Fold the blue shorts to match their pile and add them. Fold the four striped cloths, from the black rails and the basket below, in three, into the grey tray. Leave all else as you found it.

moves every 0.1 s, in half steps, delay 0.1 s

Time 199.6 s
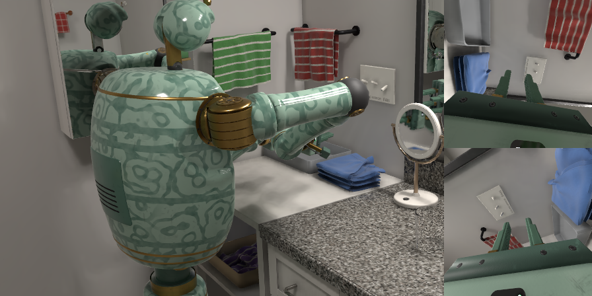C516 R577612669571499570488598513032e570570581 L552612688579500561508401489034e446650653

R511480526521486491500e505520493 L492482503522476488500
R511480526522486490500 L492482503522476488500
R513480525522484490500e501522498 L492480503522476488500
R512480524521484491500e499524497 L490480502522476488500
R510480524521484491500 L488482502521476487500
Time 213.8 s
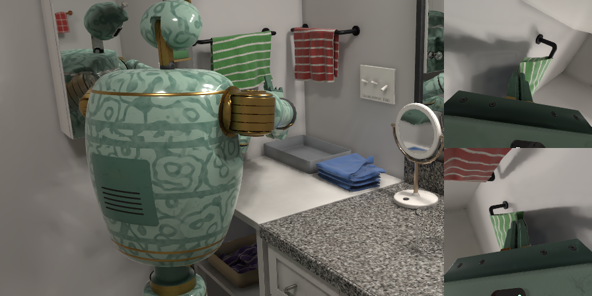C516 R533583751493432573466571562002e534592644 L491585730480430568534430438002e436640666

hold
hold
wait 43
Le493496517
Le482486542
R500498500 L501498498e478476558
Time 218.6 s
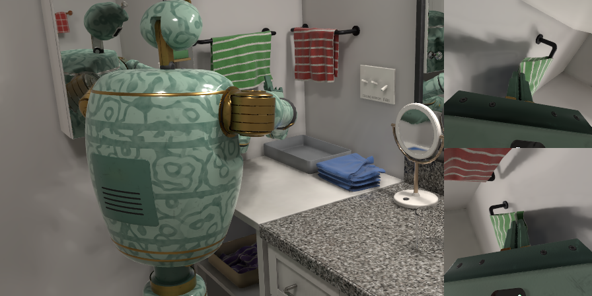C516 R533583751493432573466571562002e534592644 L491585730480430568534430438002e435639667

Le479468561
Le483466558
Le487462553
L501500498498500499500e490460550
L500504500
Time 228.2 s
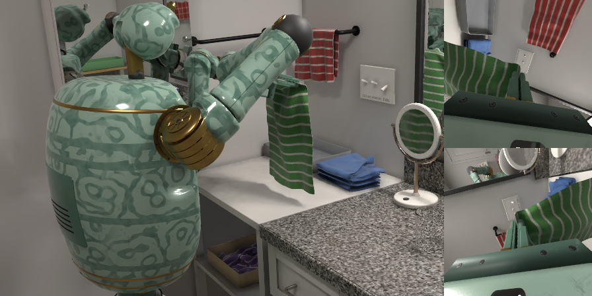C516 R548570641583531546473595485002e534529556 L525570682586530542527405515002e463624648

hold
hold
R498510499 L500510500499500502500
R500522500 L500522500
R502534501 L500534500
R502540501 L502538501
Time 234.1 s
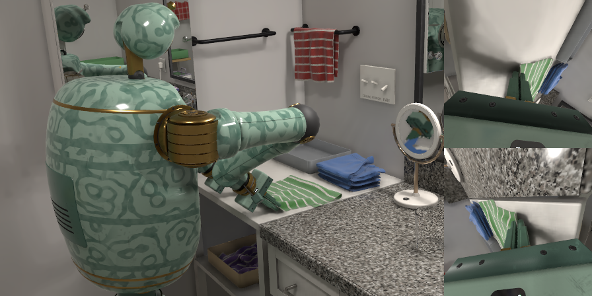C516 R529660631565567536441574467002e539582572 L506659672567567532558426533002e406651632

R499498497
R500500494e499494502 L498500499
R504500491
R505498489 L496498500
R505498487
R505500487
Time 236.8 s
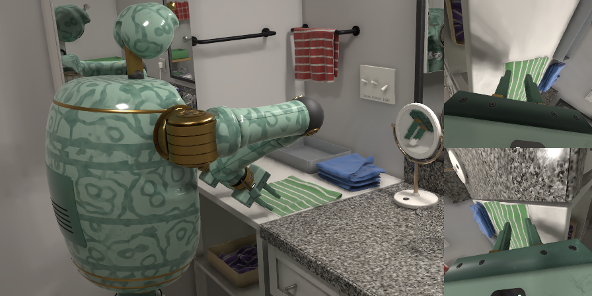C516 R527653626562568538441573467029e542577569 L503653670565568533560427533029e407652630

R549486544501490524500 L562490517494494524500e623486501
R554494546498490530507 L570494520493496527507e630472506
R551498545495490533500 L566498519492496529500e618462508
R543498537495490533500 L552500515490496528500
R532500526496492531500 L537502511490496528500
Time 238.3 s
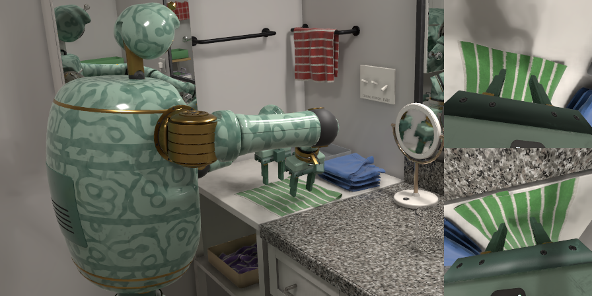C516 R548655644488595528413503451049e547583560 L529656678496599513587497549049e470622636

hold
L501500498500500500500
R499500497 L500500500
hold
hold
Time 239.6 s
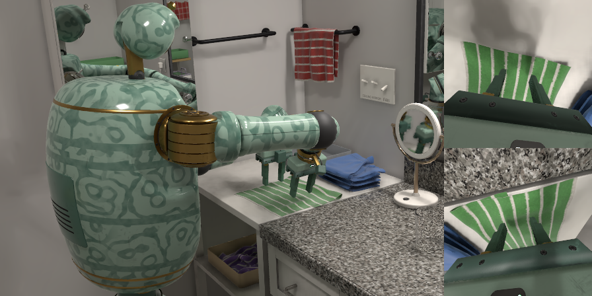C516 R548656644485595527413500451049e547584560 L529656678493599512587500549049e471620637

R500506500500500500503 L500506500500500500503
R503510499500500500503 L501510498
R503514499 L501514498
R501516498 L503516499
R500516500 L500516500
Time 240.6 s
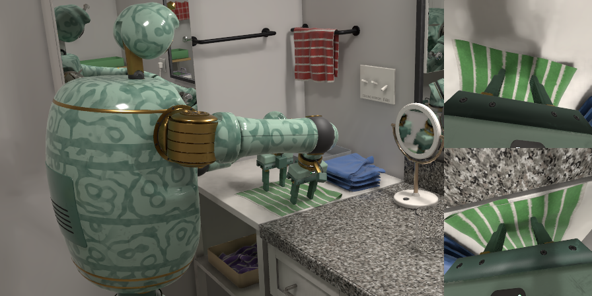C516 R548661644485595527413500451052e546587561 L529661678494599512587500549052e469622638

R500500500 L498504499499500502500
hold
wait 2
R500500500
R500502500500500500503
hold
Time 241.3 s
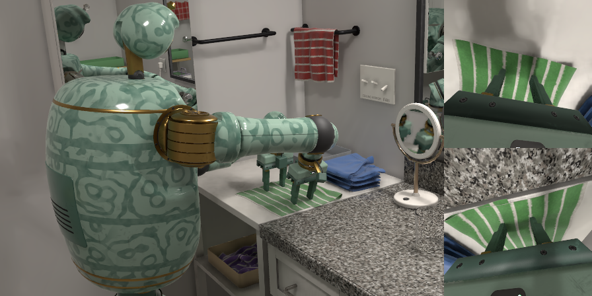C516 R548661644485595527412500452049e546587561 L529661678494599512587499549051e469622638

hold
R500500500500500500497
hold
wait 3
R500502500
R500504500500500500503
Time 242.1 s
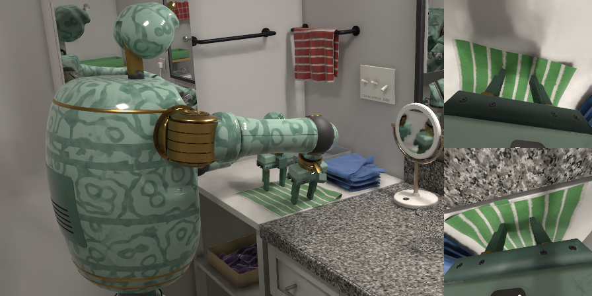C516 R548662644485595527413500452049e546587561 L529661678494599512587499549051e469622638

hold
hold
R500504500499500502497
hold
hold
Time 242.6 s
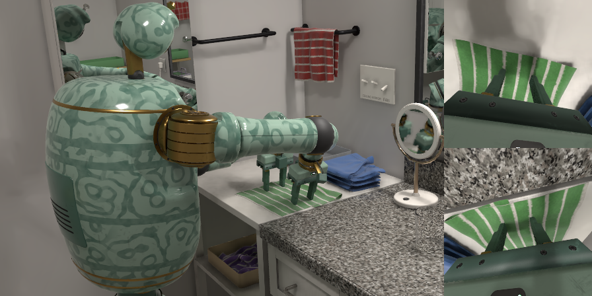C516 R548662644485595527412500452049e546587561 L529661678494599512587499549052e469622638

R498504499500500500497 L498504499499500502496
hold
hold
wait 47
R498504499499498502496 L498504499499500502495
hold
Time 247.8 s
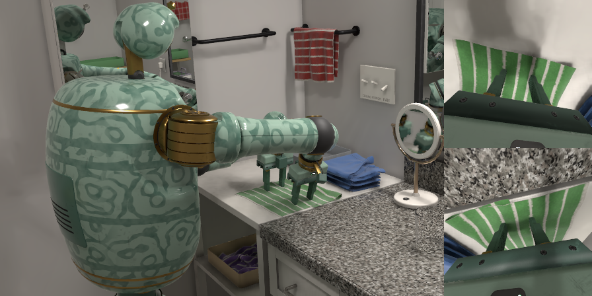C516 R548662644486595527412501452046e546587561 L529661678494599512587500549048e469622638

hold
hold
R498504499498500499495 L498506499500500500495
hold
hold
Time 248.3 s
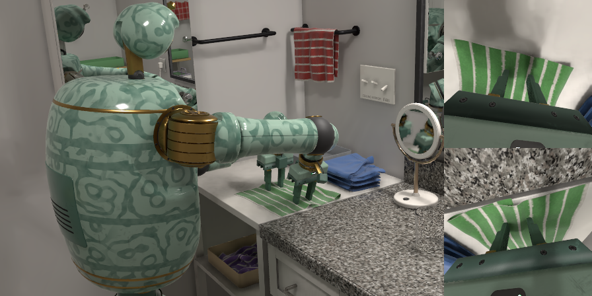C516 R548662644485595527413501451038e546587561 L529661678494599513587499549038e469622638

hold
R498504499499500502496 L498504499499500502496
hold
R498504499499500502497 L498504499499500502497
hold
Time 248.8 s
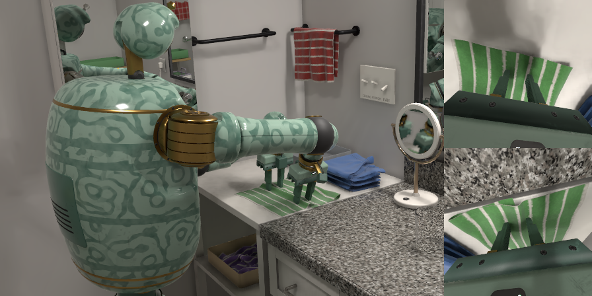C516 R549662644485595527413501451034e546587561 L529661678494599513587499549034e469622638

R498504499500500500497 L498504499497500501497
hold
hold
hold
R496504498499500502496 L498504499499500502495
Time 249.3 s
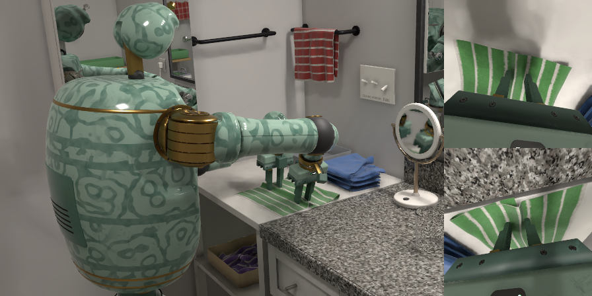C516 R549662644486595527413501451028e546587561 L529661678494599512587500549029e469622638

hold
R498504499497500501497
hold
R498504499500500500497 L498506499500500500495
hold
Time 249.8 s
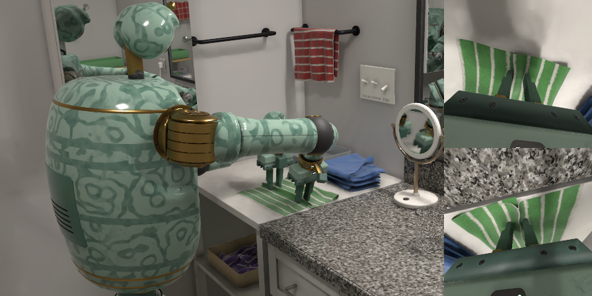C516 R548662644485595527413500451019e545587561 L529661678494599512587500549019e470621638

hold
hold
R498504499499500502495 L498504499499500502495
hold
hold
hold
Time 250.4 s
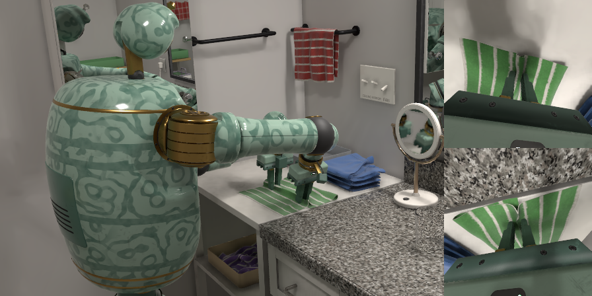C516 R548662644485595527413500451015e546587561 L529661678494599512587500549014e470622638

R500504500498500499495 L498504499500500500496
hold
R500504500500500500497 L498504499499500502500
hold
R500504500500500500497 L500504500499500502495
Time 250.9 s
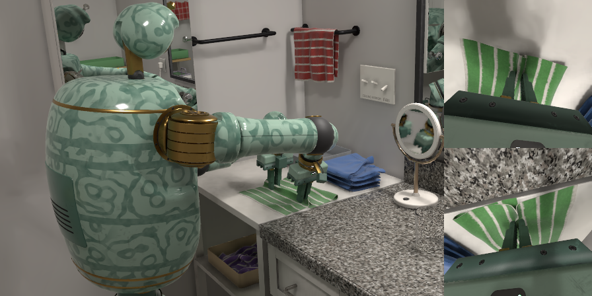C516 R548662644485595527413500451006e546587561 L529661678494599512587500549013e469622638

hold
R500504500500500500505
L498506499
hold
R500500500 L500500500500500500500
hold
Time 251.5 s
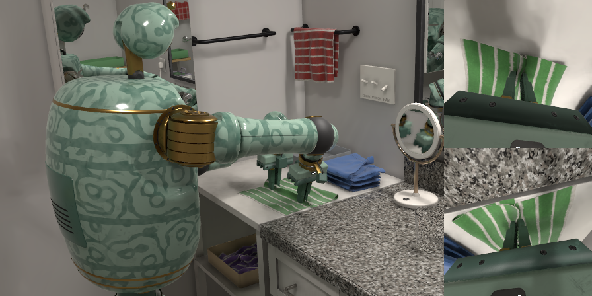C516 R548662644485595527413500451004e546587561 L529661678493599512587500549011e470621638

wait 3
R500500500500500500495 L500500500500500500490
hold
L500502500
R498502499
hold
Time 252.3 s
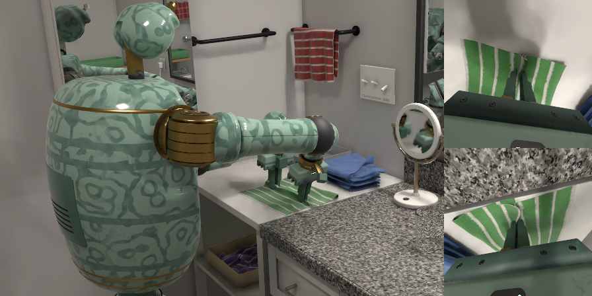C516 R548662644485595527413500451002e546587561 L529661678493599512587500549010e470621638

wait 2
L498500499500500500510
L498498499500500500508
L500496500
L500494500
hold
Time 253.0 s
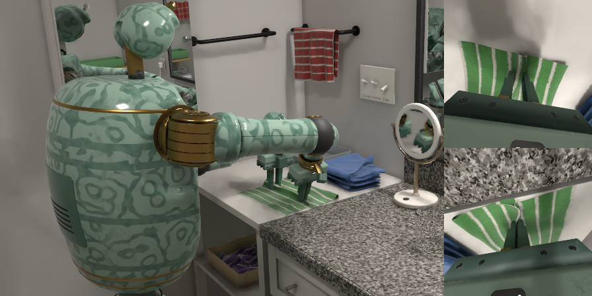C516 R548662644485595527413500451002e546587561 L529661678493599512587500549018e470621638

hold
L500498500500500500494
hold
hold
L498500499500500500493
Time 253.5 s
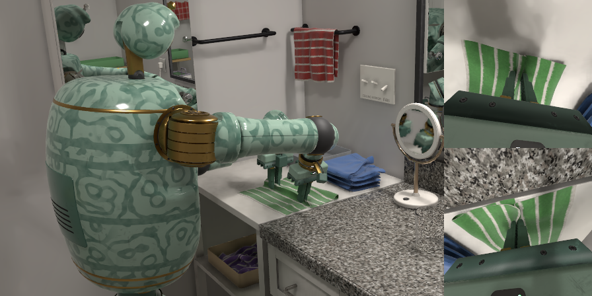C516 R548662644485595527413500451002e546587561 L529660678493599512587500549013e470621638

L498500499500500500493
L500500500500500500495
L500498500500500500495
L500498500500500500495
hold
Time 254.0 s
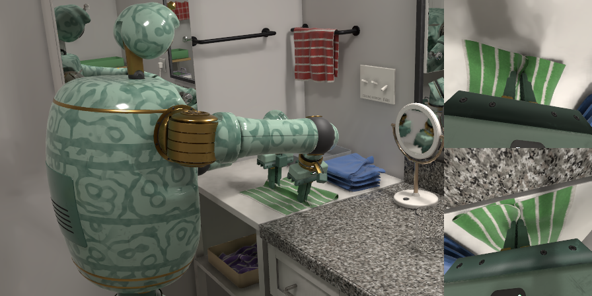C516 R548662644485595527413500451002e546587561 L529660678493599512587500549010e470621638

hold
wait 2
L498498499500500500510
L498496499500500500508
L500492500
L500490500
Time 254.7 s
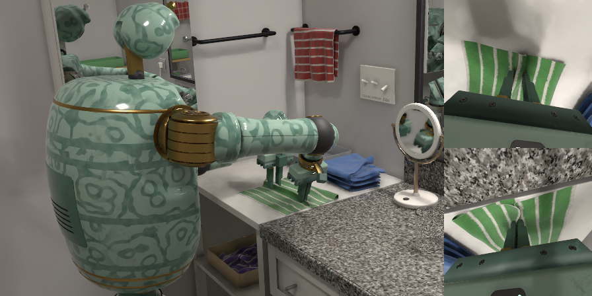C516 R548662644485595527413500451002e546587561 L529660678493599512587500549018e470621638

hold
L498496499
L498498499500500500492
hold
L500500500
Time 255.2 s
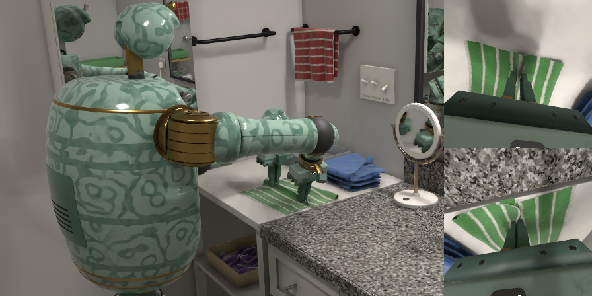C516 R548662644485595527413500451002e546587561 L529658678493599512587500549010e470621638

hold
hold
L500498500500500500495
L500498500500500500495
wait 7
L498500499
hold
hold
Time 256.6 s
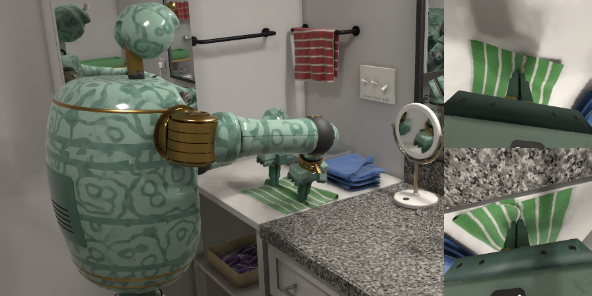C516 R548662644485595527413500451002e546587561 L529658678493599512587500549002e471620638

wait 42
R499490502502500494500 L501490498502500494500
R499478502506500490500 L499478497506500490500
R499464502510500482500 L497466497511500485500
R499454502511500479500 L500458496513498479500
R501450503513500475500 L503452499513500475500e478526491
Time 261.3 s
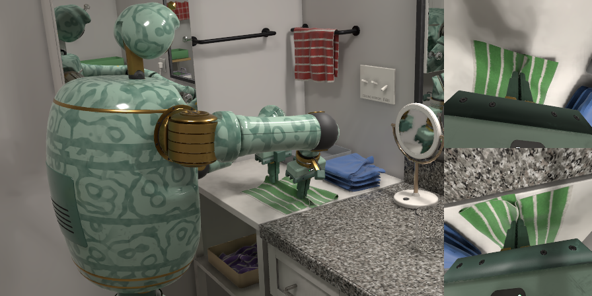C516 R548657644492595531413509451002e548583559 L529654678500599517587492548002e469624635

R506448502515502474500 L506450500513502473500e474526504
R506446502515502474500 L508450501513502473500e475524507
R506446502513502473500 L507450503513502473500
R507446503513504473500e500454494 L509448504514504471500
R510448502513504473500 L511450505513504473500
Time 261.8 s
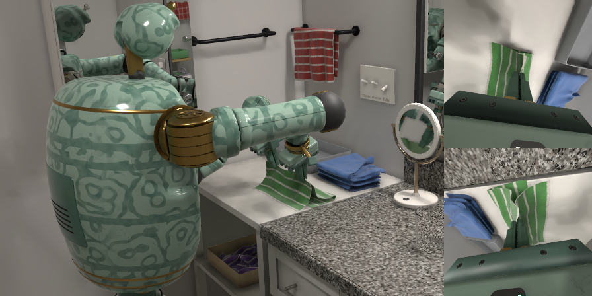C516 R550643645516589543418536456002e551571554 L531640678525592529582464544002e463630634

R510446502514504471500 L513448505513504473500
R510448502514504471500 L513448505513504473500
R512446503513504473500 L513446505514504471500
R511446505513504473500 L513446505514502471500
R513442505514504471500 L515444506516502472500
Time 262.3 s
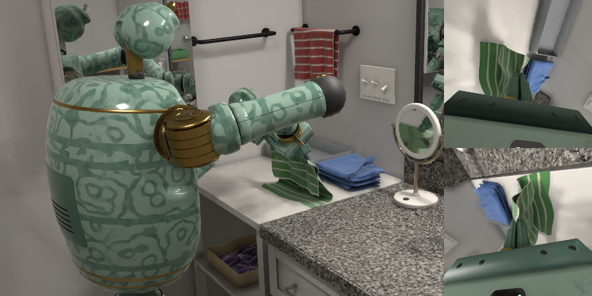C516 R553629646539575553429562465002e550562552 L535626679549578539571438535002e458633639

R513440505516504472500 L519444506516502472500
R519440506514506471500e496478500 L524444510515502474500
R524440510514506471500e493480506 L530442512515500474500
R527440513513506473500e492484508 L535440515516500472500
R530440512513504473500 L539440516516500472500
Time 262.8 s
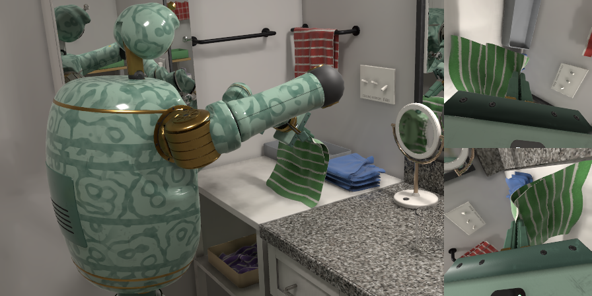C516 R558612648559554560448582477002e549557552 L541611682567557548553418523002e455633647

R530442512513504473500 L539444516515500474500
R530448512511504474500 L538450514514500478500
R526456511508504480500 L531460513510502480500
R518468508508504486500 L524470510509502484500
R507482503 L511484505
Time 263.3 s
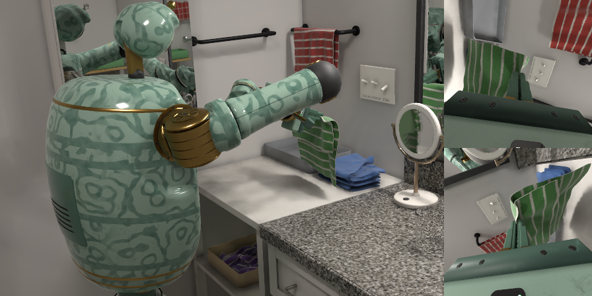C516 R566598651572533562467594488002e548555553 L551597686577534554533406512002e455628655

R500494500502500496500 L502494501
hold
hold
R500498500
hold
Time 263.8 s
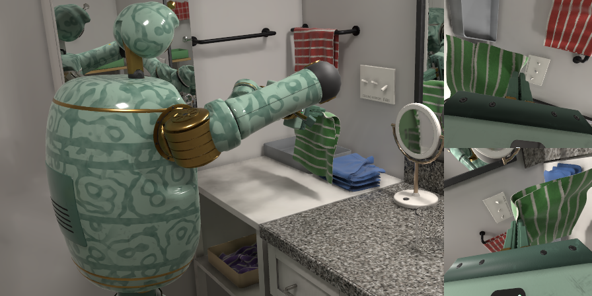C516 R567596652573529562471595490002e548555554 L553595687578530555530405510002e455627656

hold
L498496499
R498498499e499496502 Le507506499
Re500498500 Le513512499
R498498499e503506497 L500498500e517516501
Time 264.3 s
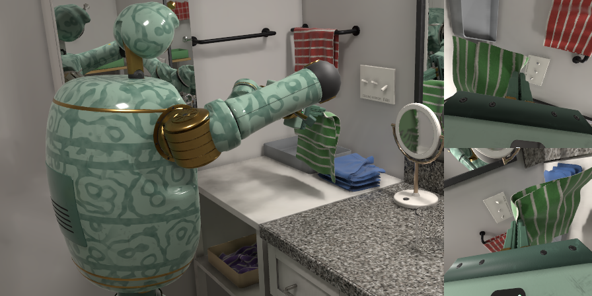C516 R567595652573529562471595490002e548554554 L553594687578530555530405510002e456627656

Re506510496 Le519516501
R501496498e506512496 Le523520503
Re506514496 Le527524503
R498498499e508518497 Le530526500
Re508518497 Le530524500
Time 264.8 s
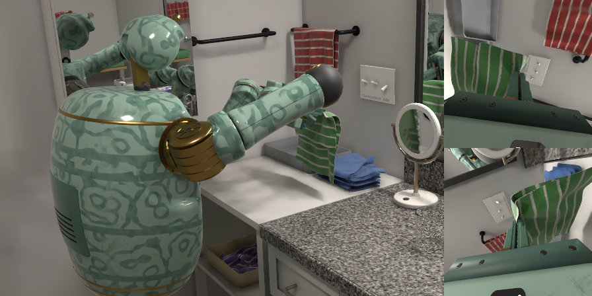C516 R567595652573529562471595490002e549557553 L553595686578530554530405510002e462633656

Re505518498 Le530522500
R498498499e505518498 Le530522502
Re505518498 Le528520501
R500500500e504514500 L500500500e524516499
Re504512500 Le518514499
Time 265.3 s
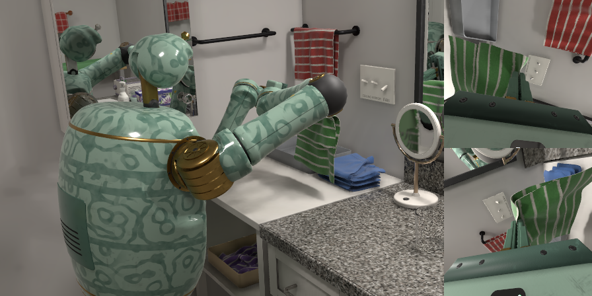C516 R567595652573529562470595490002e551562552 L553594686578530554530405510002e470639656

R498500499 L498500499
Re502506501 Le506506500
hold
hold
hold
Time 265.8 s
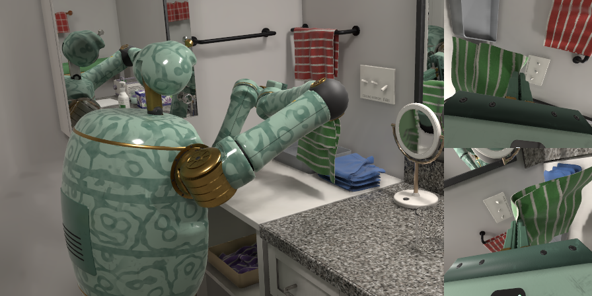C516 R567596652573529562471595490002e552565552 L553595687578530555530405510002e473641656

hold
hold
hold
hold
hold
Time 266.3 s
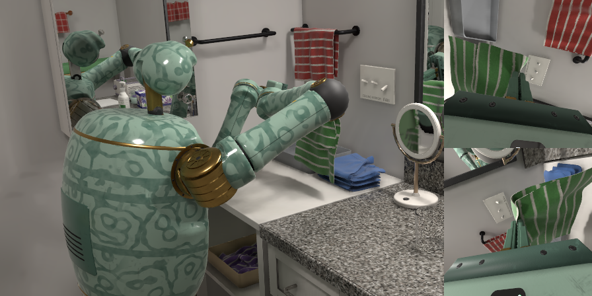C516 R567596652573529562470595490002e552564552 L553595687578530555530405510002e473641656

hold
hold
B501500502
B504500505
B508501509
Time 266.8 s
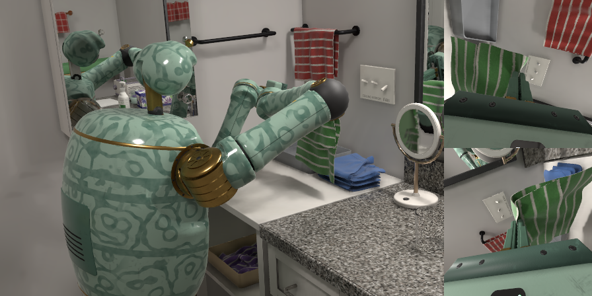C516 R567595653573529562471595490002e552565552 L552595687578530555530405510002e473641656

B511501513
B513501516
B515501518
B517501521
B519501524
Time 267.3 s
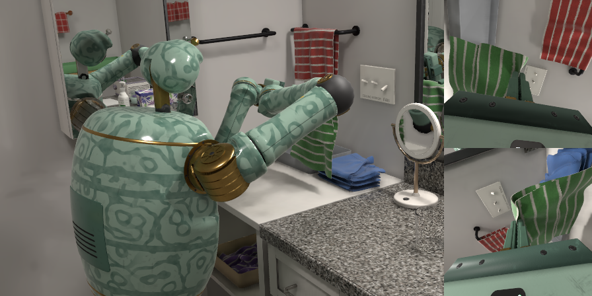C516 R567595665569529566471595489002e557565563 L550595698575530559529405511002e473641662

B521502525
B521502526
B521502526
B521502526
B520501525
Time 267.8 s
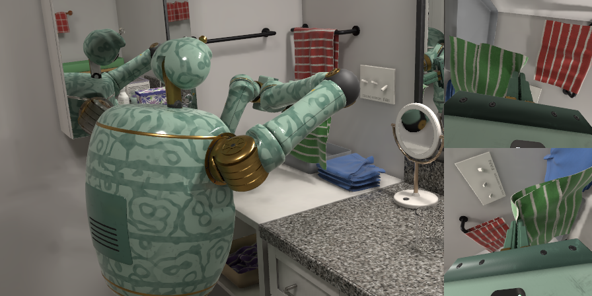C516 R565595685562529573472595486002e565565582 L545595717569530566528405514002e472641673

B520501523
B518502521
B515502519
B513501516
B510500512
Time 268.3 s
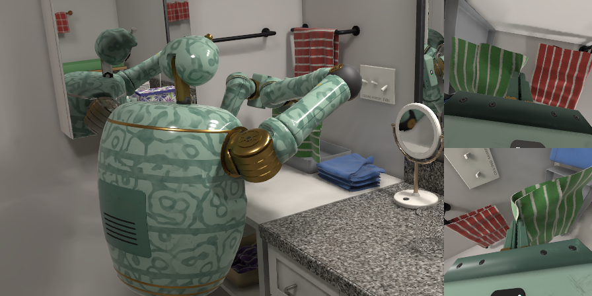C516 R562596702556529577474595483002e571565600 L539595733563530572526405517002e470641683

B507500509
B504500505
hold
hold
hold
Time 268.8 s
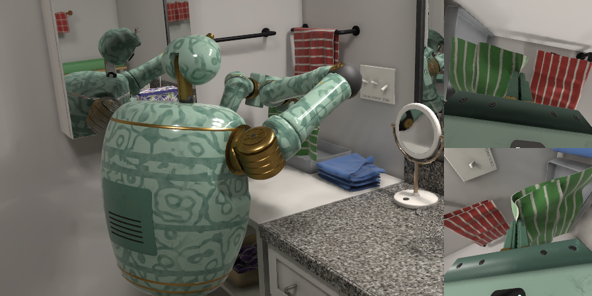C516 R561596707554529579474595483002e572565606 L538595736561530573526405517002e469641686

hold
hold
hold
hold
hold
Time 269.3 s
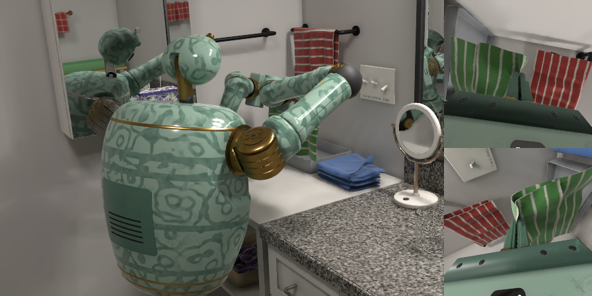C516 R561596707554529579474595483002e572565606 L538595736561530573526405517002e469641686

hold
hold
hold
R505498509502500496500 L503500508503498497500
R509498519506502492500 L506500516506496492500
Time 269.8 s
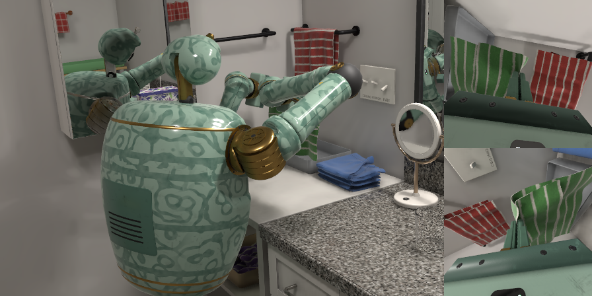C516 R561596707554529579474595483002e572565606 L538595736561530573526405517002e469641686

R512500529508502486500 L508500527509494489500
R510498534509504484500 L509500536511494485500
R501496539507508488500 L506498544509498489500
R491496542503512493500 L501498550505504493500
R485496541502514494500 L496496550504508495500
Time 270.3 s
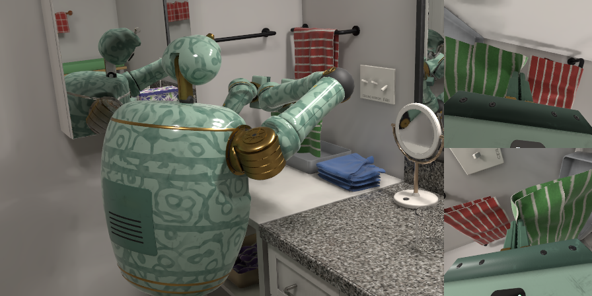C516 R563595716561518577484598490002e569568613 L540595746561518577516402510002e463642691

R485498537502512496500 L494498545502508494500
R493504523501508498500 L499504528501506498500
R501514509499506502500 L505514513498504504500
R504530502498502506500e494508508 L507528503498502506500
R504542502497500507500 L504540500498502506500
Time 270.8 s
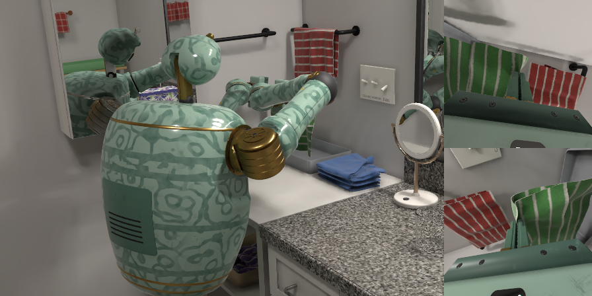C516 R561598723568517571484598491002e560572623 L541597755565517574516402509002e458640697

R504542502498500506500 L502542501498500506500
R503532499498500504500 L502532501498500504500
R501516498 L501516498
R499504497 L499504497
hold
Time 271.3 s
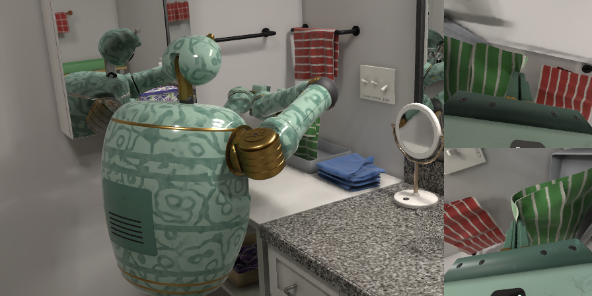C516 R562606724567521571480597489002e560575624 L541605755565521573519402511002e456643696

hold
hold
R500506500499500502500 L498506499499500502500
R500516500 L500516500
R504526502497500503500 L504526502498500504500
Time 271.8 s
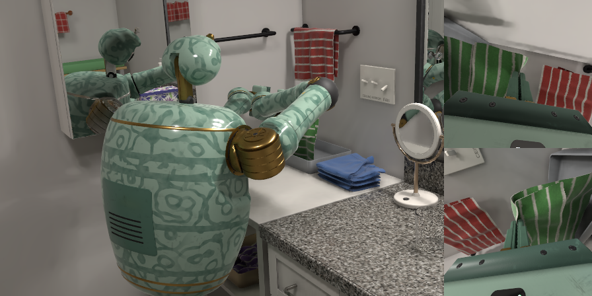C516 R562607724567522571480597489002e560576624 L541607755565521573520403511002e455643696

R509530504496500505500 L509528504496500505500
R516530509498500506500 L517530507495500507500
R525530513498500506500 L525530513497500507500
R528530516495500507500 L529528514497500507500
R528528516495500507500 L529528514495500507500
